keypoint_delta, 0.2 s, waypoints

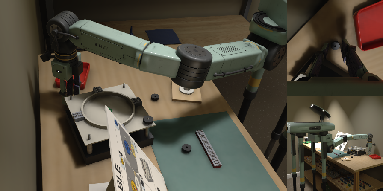R -188 674 810, 0 100 0, 37 0 93, 38. Base. Camera 703, 5 63 78, 100 -7 0

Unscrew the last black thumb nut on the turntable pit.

R506456496493500503508500496 B500500500
